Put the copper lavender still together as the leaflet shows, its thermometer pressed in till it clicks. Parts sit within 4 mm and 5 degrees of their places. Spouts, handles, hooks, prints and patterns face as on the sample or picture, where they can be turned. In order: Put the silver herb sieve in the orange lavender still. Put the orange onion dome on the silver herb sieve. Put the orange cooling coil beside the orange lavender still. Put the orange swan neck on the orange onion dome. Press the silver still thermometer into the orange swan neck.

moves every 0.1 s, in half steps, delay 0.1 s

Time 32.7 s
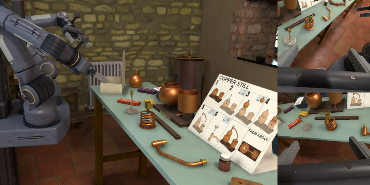C514 R462553534557554562561523424110e364495533 L425534638558553438441475423110e318512648

hold
R500494500 L500494500
R500482500e500482500 L500482500e500482500
R500464500e500464500 L500464500e500464500
R502452501e500454500 L502452501e500454500
R502446501e498456501 L502446501e502454501
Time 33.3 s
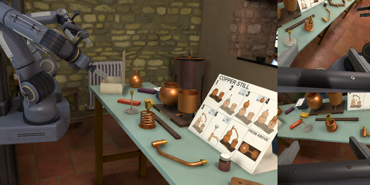C514 R462546534557554562561523424110e363490533 L425528638558553438441475423110e318506648

R500452500e498458501 L500452500e500456500
R500456500e500456500 L500456500e500456500
R500462500e502456499 L500462500e500456500
R500472500e505458497 L502472501e498460499
hold
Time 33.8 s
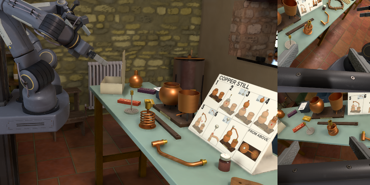C514 R462535534557554562561523424110e363478533 L425517638558553438441475423110e318495648

R502498501
hold
hold
L500498500
B502501498
B509507491
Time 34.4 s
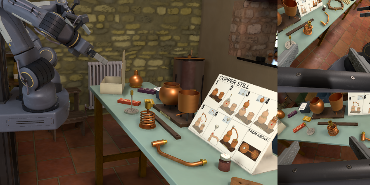C514 R462535534557554562561523424110e364478533 L425517638558553438441475423110e318495649

B521516480
B534526468
B542531461
B545532458
B541529462
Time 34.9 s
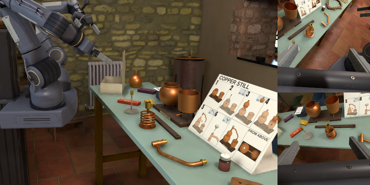C514 R469535540563554556553523418110e373477550 L443517647552553433434475429110e341494670

B532523470
B519514481
hold
hold
hold
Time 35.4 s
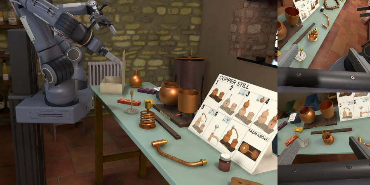C514 R475535543567554551546523414110e378478558 L457517652546553429428475435110e353495680

hold
hold
hold
hold
hold
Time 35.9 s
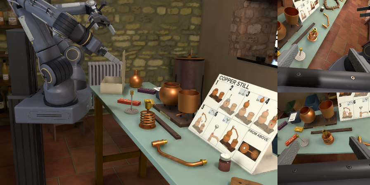C514 R475535542567554551546523414110e378478558 L457517651546553429428475435110e353495680

R506510521498498500460
R512524543498494500460
R518536566492486501460
R521542578488478503460
R520546584484472502466
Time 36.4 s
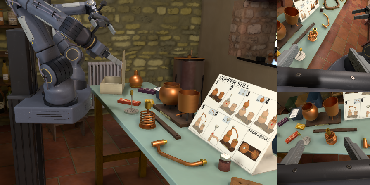C514 R478542555561557554554519418073e378478555 L457517651546553429428475435110e353495680

R520548584482470502500
R520548584482468502500
R520548584482468502500
R518548584482468502500
R518546582482468504500
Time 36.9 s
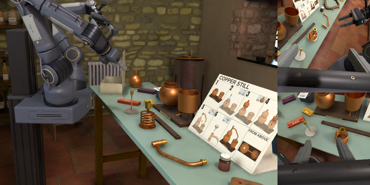C514 R483555577544568559575508434054e390475543 L457517651547553429428475435110e353495680

R520548584482468504500
R520548580482468502500
R520550584482468502500
R520548582484468502500
R520548584484468502500
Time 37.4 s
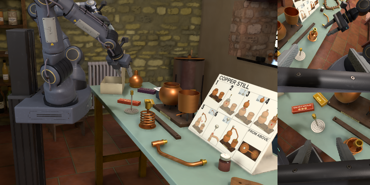C514 R488568599524579556591502459054e422477529 L457517651547553429428475435110e353495680

R518548580482468502500
R518552580482468502500
R519554578482470502500
R517554572484472502500
R514554568486476501500
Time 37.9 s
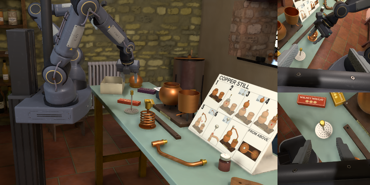C514 R493582620507588547599500486054e454485539 L457517651547553429429475435110e353495680

R509546551492486499500
R505536533496494500500
R501520514
R500504504
hold
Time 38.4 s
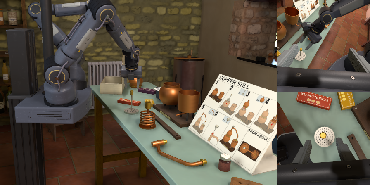C514 R495590628503590543600500493054e463489549 L457517651546553429428475435110e353495680

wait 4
R498498498
hold
hold
R497518508 L508508521500500500460
R496538518500498500500 L520520544502498502460
R498546522 L536530568503494506460
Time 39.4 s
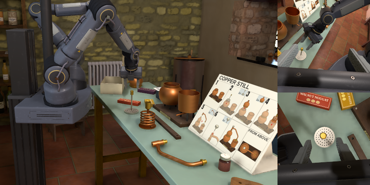C514 R494593630503590544600500493054e466490551 L459518656546553429429475434106e355493681

R500542520 L548538583507488509460
R498534516 L554542590511484513500
R499524512502500500460 L552542589513482515500
R499514506502500500460 L552544591514482517500
R498504500500500500460 L552544591514480517500
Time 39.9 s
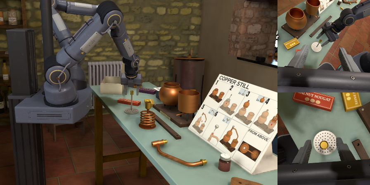C514 R495602634502590544600500493053e471494557 L473529679548565441441473424066e373482683

L553544594514480517500
R498496498500500498462 L551542595512480517500
L549544595512480517500
R498498500500500500500 L547544595514480517500
L543544595515480515500
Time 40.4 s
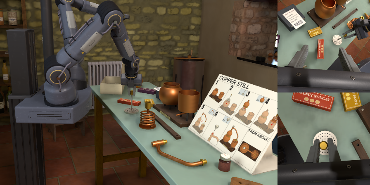C514 R495602634503590544600500493017e470494557 L487541704545578457460475412066e397476687

L541544596515480515500
L537546596514480517500
R498498498 L535548598514480517500
L531546595513480515500
R498494498 L527546597513480515500
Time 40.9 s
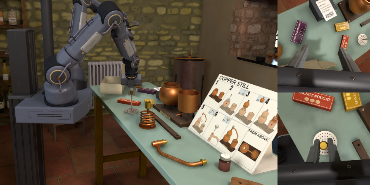C514 R495602634503590544600500493016e470494557 L497554731538589474480481404066e421478693

R498474498 L523550599515480515500
R500448498e480482478 L517552598515480515500
R506422501500504500500e466474473 L508554601514480517500
R514404501500508500500e460470476 L503556599512480517500
R526400504500512500500 L497558594513482515500
